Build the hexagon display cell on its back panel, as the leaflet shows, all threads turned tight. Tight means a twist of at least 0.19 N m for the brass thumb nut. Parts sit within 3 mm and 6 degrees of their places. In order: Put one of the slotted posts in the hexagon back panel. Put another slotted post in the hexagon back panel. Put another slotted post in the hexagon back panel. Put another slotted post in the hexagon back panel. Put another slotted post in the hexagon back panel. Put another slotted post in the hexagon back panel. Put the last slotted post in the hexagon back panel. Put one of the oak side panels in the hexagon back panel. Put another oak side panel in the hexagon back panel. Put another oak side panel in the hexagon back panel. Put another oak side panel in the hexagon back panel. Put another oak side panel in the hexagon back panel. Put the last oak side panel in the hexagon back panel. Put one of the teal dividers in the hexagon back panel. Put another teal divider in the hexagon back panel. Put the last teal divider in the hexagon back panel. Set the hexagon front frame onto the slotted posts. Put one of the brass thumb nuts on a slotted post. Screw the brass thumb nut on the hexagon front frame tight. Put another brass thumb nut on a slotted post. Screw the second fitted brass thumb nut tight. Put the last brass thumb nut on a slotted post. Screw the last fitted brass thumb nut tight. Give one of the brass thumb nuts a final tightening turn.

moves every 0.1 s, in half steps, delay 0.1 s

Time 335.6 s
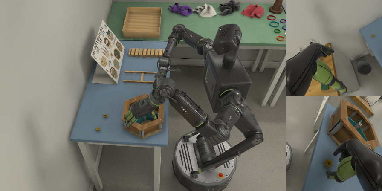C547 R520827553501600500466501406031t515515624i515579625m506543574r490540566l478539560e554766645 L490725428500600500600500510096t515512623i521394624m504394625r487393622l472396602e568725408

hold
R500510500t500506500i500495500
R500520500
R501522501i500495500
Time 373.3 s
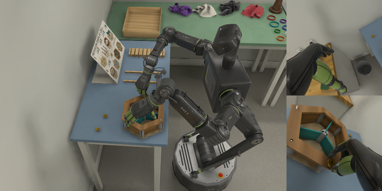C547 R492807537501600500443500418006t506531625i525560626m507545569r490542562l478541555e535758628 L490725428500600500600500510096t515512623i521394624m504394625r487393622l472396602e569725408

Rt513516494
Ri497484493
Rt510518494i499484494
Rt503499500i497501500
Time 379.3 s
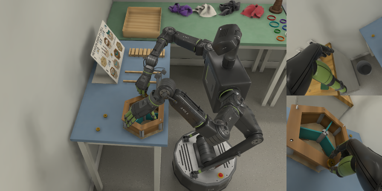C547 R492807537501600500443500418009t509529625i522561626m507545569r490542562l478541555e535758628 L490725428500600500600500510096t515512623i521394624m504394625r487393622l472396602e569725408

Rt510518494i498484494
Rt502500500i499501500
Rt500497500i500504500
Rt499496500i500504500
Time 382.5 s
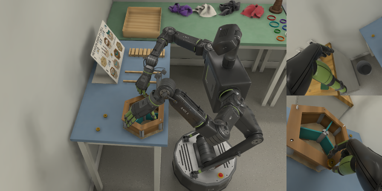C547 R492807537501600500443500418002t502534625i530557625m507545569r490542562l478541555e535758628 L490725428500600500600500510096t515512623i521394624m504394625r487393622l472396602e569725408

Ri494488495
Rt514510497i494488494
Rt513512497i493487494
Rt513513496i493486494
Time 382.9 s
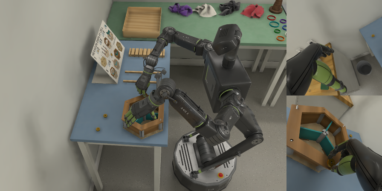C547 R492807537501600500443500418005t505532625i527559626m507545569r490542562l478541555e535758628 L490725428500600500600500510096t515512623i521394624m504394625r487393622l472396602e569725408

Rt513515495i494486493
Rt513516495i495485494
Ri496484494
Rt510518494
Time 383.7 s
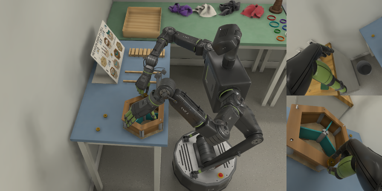C547 R492807537501600500443500418014t515526624i515565625m507545569r490542562l478541555e535758628 L490725428500600500600500510096t515512623i521394624m504394625r487393622l472396602e569725408

Rt490501500i510499500
Rt486506500i514495500
Rt488508500i512493500
Rt495509500i504492500
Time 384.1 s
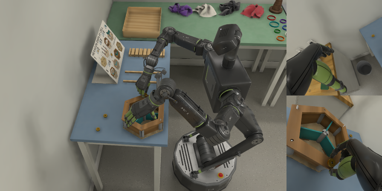C547 R492807537501600500443500418014t505525625i525565625m507545569r490542562l478541555e535758628 L490725428500600500600500510096t515512623i521394624m504394625r487393622l472396602e569725408

Rt505512499i496488497
Rt512515498i492484495
Rt515510499i493487495
hold
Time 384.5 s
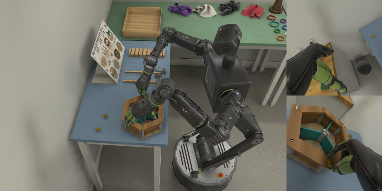C547 R492808537501600500443500418001t501535624i529557625m507545569r490542562l478541555e534758628 L490725428500600500600500510096t515512623i521394624m504394625r487393622l472396602e569725408

Rt514510498i493488495
Rt513511497i492488494
Rt513512496
Rt513514496i493486494
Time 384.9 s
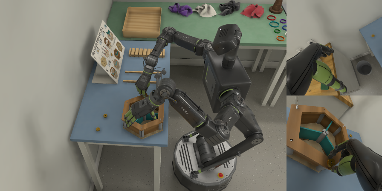C547 R492807537501600500443500418005t505531625i526559626m507545569r490542562l478541555e534758628 L490725428500600500600500510096t515512623i521394624m504394625r487393622l472396602e569725408

Rt513516495i495485494
hold
Rt510518494i499484494
Rt503500499i498501500
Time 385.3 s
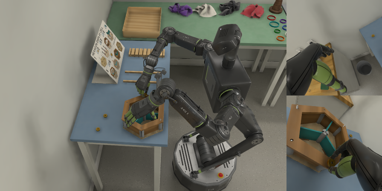C547 R492808537501600500443500418011t512528625i518562625m507545569r490542562l478541555e535758628 L490725428500600500600500510096t515512623i521394624m504394625r487393622l472396602e569725408

Rt501497499i498503499
Rt501496500i499505500
Rt498497500i502503500
Rt493500500i508501500
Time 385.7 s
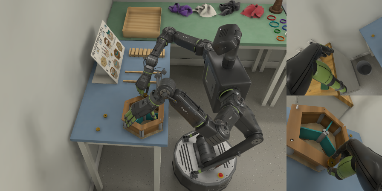C547 R492808537501600500443500418015t515525624i515566625m507545569r490542562l478541555e535758628 L490725428500600500600500510096t515512623i521394624m504394625r487393622l472396602e569725408

Rt487504500i513496500
Rt486507500i513493500
Rt492508500i507492500
Rt502511499i499490498
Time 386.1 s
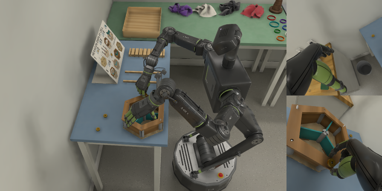C547 R492807537501600500443500418012t502527625i529564625m507545569r490542562l478541555e535758628 L490725428500600500600500510096t515512623i521394624m504394625r487393622l472396602e569725408

Rt510515499i493486496
Rt512515497i491484494
Rt514510499i493488496
Ri494488495
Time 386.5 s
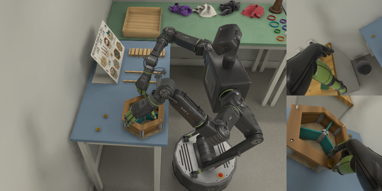C547 R492807537501600500443500418001t502535625i528557625m507545569r490542562l478541555e534758628 L490725428500600500600500510096t515512623i521394624m504394625r487393622l472396602e569725408

Rt514510498i494488495
Rt514512497i494487494
Rt514513496i494486494
Rt513515495i494485494
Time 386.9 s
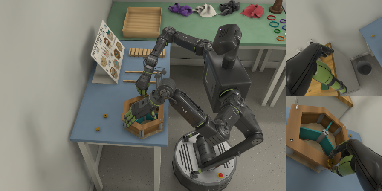C547 R492807537501600500443500418007t506530625i525560626m507545569r490542562l478541555e534758628 L490725428500600500600500510096t515512623i521394624m504394625r487393622l472396602e569725408

Rt513516494
Ri496484493
Ri499484494
Rt502499500i498502500
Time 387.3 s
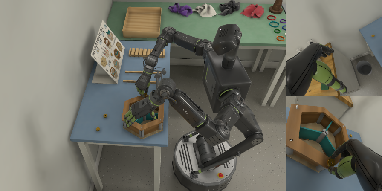C547 R492808537501600500443500418011t514528625i516562625m507545569r490542562l478541555e535758628 L490725428500600500600500510096t515512623i521394624m504394625r487393622l472396602e569725408

Rt501496500i500505500
Rt499496500
Rt495498500i505502500
Rt489502500i511498500
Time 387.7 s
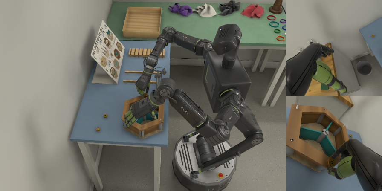C547 R492807537501600500443500418017t515524625i516567625m507545569r490542562l478541555e535758628 L490725428500600500600500510096t515512623i521394624m504394625r487393622l472396602e569725408

Rt486506500i514494500
Rt489508499i510492499
Rt497509500i502491499
Rt507513499i495488497
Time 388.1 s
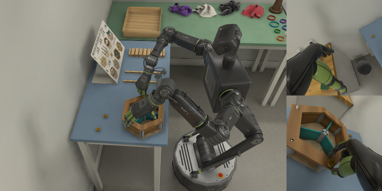C547 R492807537501600500443500418009t501529625i530561625m507545569r490542562l478541555e535758628 L490725428500600500600500510096t515512623i521394624m504394625r487393622l472396602e569725408

Rt512515498i492485495
Rt514510499i493488496
hold
Rt514510498i493488495
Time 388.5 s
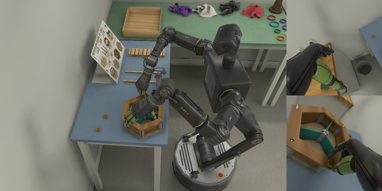C547 R492807537501600500443500418002t502534625i528557625m507545569r490542562l478541555e534758628 L490725428500600500600500510096t515512623i521394624m504394625r487393622l472396602e569725408

Rt513512497i493487494
Rt513513496
Rt513515495i495486493
Ri495485493
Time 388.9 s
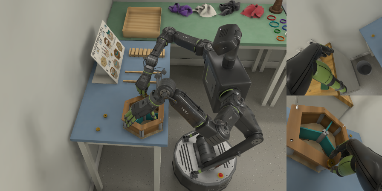C547 R492807537501600500443500418008t507530625i523561626m507545569r490542562l478541555e534758628 L490725428500600500600500510096t515512623i521394624m504394625r487393622l472396602e569725408

Rt512517494
Ri498484494
Rt503500499i498501500
Rt501497499i499504500
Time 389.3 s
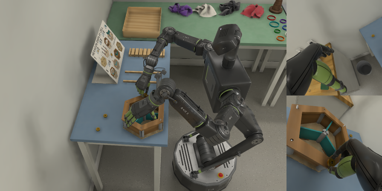C547 R492808537501600500443500418011t514528625i516562625m507545569r490542562l478541555e535758628 L490725428500600500600500510096t515512623i521394624m504394625r487393622l472396602e569725408

Rt500496500i500505500
Rt497497500i503503500
R501498501t491500500i509500500
Rt486505500i513495500
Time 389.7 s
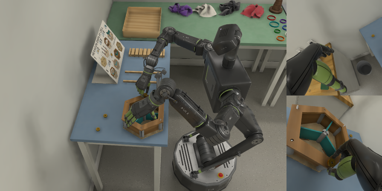C547 R492807537501600500443500418017t514524625i516567625m507545569r490542562l478541555e535758628 L490725428500600500600500510096t515512623i521394624m504394625r487393622l472396602e569725408

Rt487508500i513493500
Rt494509500i506492500
Rt504512499i498489498
Rt511515498i492485495
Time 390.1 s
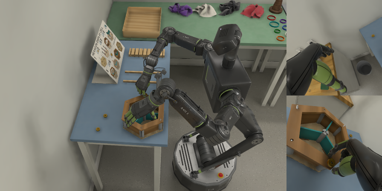C547 R492808537501600500443500418007t499530625i531560625m507545569r490542562l478541555e535758628 L490725428500600500600500510096t515512623i521394624m504394625r487393622l472396602e569725408

Rt512514497i491484494
Rt514509499i493487495
Ri494488495
Rt515510498i494487494
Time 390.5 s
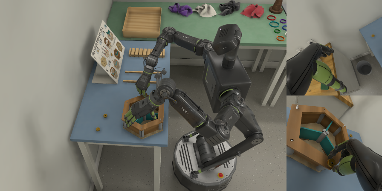C547 R492808537501600500443500418002t502535624i528558625m507545569r490542562l478541555e535758628 L490725428500600500600500510096t515512623i521394624m504394625r487393622l472396602e569725408

Rt515511497i493487494
Rt515512496
Rt515514496i494486494
Rt514515495i495485494
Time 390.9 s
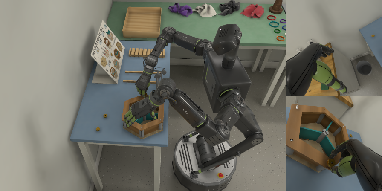C547 R492808537501600500443500418007t506531624i523561626m507545569r490542562l478541555e535758628 L490725428500600500600500510096t515512623i521394624m504394625r487393622l472396602e569725408

Rt513516495
hold
Rt507511497i500489496
Rt506501499i499499499
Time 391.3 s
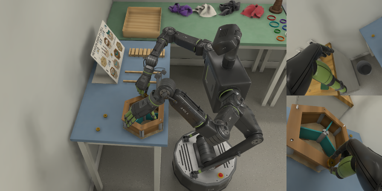C547 R492808537501600500443500418010t510529624i517562625m507545569r490542562l478541555e535758628 L490725428500600500600500510096t515512623i521394624m504394625r487393622l472396602e569725408

Rt505495500i498505500
Ri499505500
hold
hold
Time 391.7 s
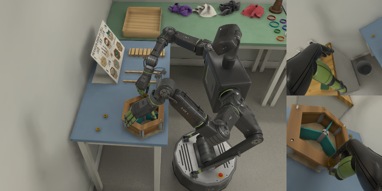C547 R492808537501600500443500418016t515524624i515567625m507545569r490542562l478541555e535758628 L490725428500600500600500510096t515512623i521394624m504394625r487393622l472396602e569725408

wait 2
Rt500501500i500501500m500500502r500499501l500499501
Rr500500502l501498503
Rm500500502l500499502
R501488501t500490500i499510500m500500502r500500502l500500502
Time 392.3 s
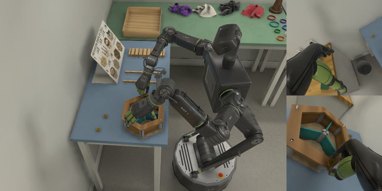C547 R492808537501600500443500418017t515524624i515569625m507545571r490542563l478539557e535758628 L490725428500600500600500510096t515512623i521394624m504394625r487393622l472396602e569725408

R501470501t500490500l500500502
R496452501500504500500i500508500
R486440503501512499500m500499502r500499501
R473444504500520500500
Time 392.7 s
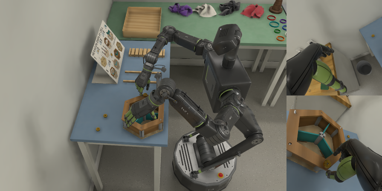C547 R491799537501600500440501420031t515515624i515579625m507544573r490541565l478539560e534755627 L490725428500600500600500510096t515512623i521394624m504394625r487393622l472396602e569725408

R462458504500528500500
R453474504500534500500r500499501e485474476
R453486504501536501500e485478476
R452494505501534501500
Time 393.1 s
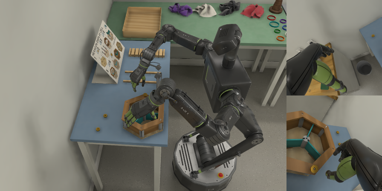C547 R482793538501600500425501434032t515515624i515579625m507543574r490540566l478539560e532751624 L490725428500600500600500510096t515512623i521394624m504394625r487393622l472396602e569725408

R452496505500534500500
R453498506500536500500
R455498505500534503500
R455498505500534503500
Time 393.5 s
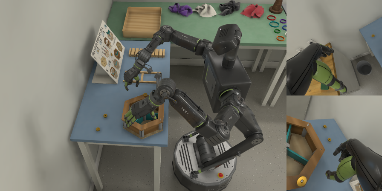C547 R471793539501600500410501456032t515514624i515579625m507543574r490540566l478539560e529749619 L490725428500600500600500510096t515512623i521394624m504394625r487393622l472396602e569725408

R453498506501534501500
R453500506501534501500
R456502504500532500500
R462506504500528500500
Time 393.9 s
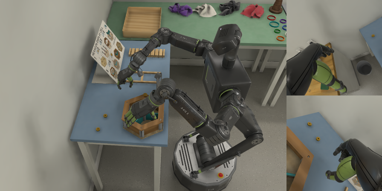C547 R460793539501600501402501481032t515514624i515579625m507543574r490540566l478539560e525748611 L490725428500600500600500510096t515512623i521394624m504394625r487393622l472396602e569725408

R467508504501526501500
R474512505500520503500
R483520505499514501500e495504486
R491518503500508500500
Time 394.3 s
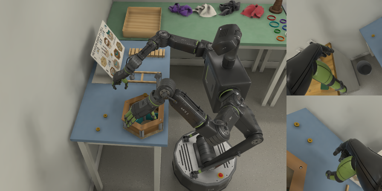C547 R453796540501600500400501498032t515514624i515579625m507543574r490540566l478539560e522749605 L490725427500600500600500510096t515512623i521394624m504394625r487393622l472396602e569725408

hold
hold
R503498503
hold
hold
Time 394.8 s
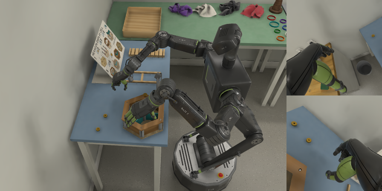C547 R452797540501600501400501500032t515514624i515579625m507543574r490540566l478539560e522749603 L490725427500600500600500510096t515512623i521394624m504394625r487393622l472396602e569725408

B501500501
B507498507
B519495519
B532492532
B540490540
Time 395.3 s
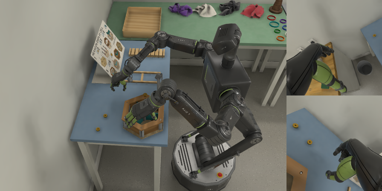C547 R450797536500600501400500498032t515514624i515579625m507543574r490540566l478539560e516749602 L491725425500600500599500512096t515512623i521394624m504394625r487393622l472396602e568725407

B541490541
B537491537
B528493528
B515496515
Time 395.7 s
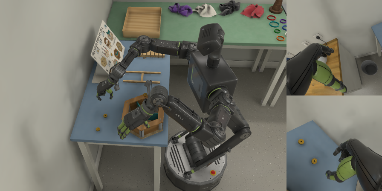C547 R429799519502600501401502486032t515514624i515579625m507543574r490540566l478539560e490749592 L482726413501600500597499524096t515512623i521394624m504394625r487393622l472396602e565725405

hold
hold
hold
hold
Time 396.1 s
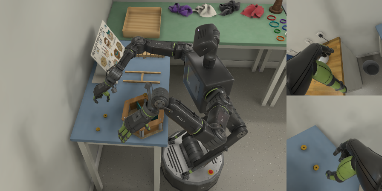C547 R428797515500600501401501483032t515514624i515579625m507543574r490540566l478539560e485749590 L485725411500600500596500526096t515512623i521394624m504394625r487393622l472396602e565725404

hold
hold
hold
hold
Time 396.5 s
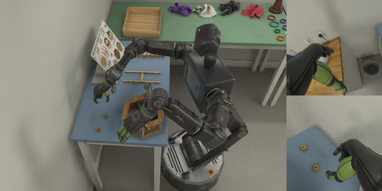C547 R427798515501600501401501483032t515514624i515579625m507543574r490540566l478539560e485749589 L483726410500600500596499526096t515512623i521394624m504394625r487393622l472396602e564725405

hold
R503500503
R500518500
R500538500
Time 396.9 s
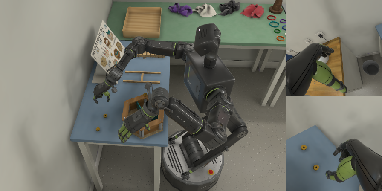C547 R427798515501600501401501483032t515514624i515579625m507543574r490540566l478539560e485750589 L484725411500600500596500526096t515512623i521394624m504394625r487393622l472396602e564725404

R500556500499498501500
R501568501
R503574503
R503572503e500534494
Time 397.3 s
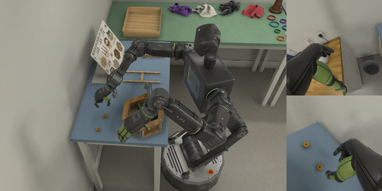C547 R427811515500600501402500482032t515514624i515579625m507543574r490540566l478539560e484758589 L483726411500600500596500526096t515512623i521394624m504394625r487393622l472396602e564725404

R501562501e500526492
R501550501
R503538503
R501524504
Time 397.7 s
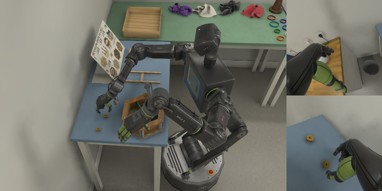C547 R427823514500600500402500482032t515514624i515579625m507543574r490540566l478539560e484762588 L484725411500600500596500526096t515512623i521394624m504394625r487393622l472396602e564725404

R501510501
R501502501
hold
hold
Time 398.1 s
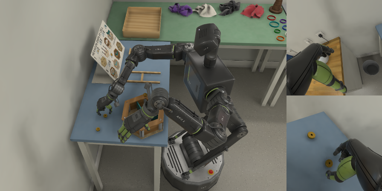C547 R427827514500600500402500482032t515514624i515579625m507543574r490540566l478539560e485764588 L484725411500600500596500526096t515512623i521394624m504394625r487393622l472396602e564725404

R501510504499502499500t500505500i500495500
R500522503
R501522501t500505500i500495500
R501516501t500504500i500495500
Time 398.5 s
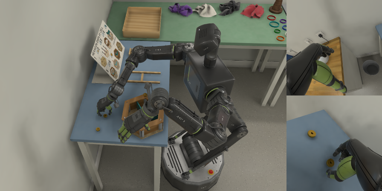C547 R427830514501600500401501483026t515518624i515575625m507543574r490540566l478539560e485766588 L484725411500600500596500526096t515512623i521394624m504394625r487393622l472396602e564725404

Rt500504500i500495500
R503500503t500504500i500495500
Rt500504500i500495500
Rt500504500i500495500
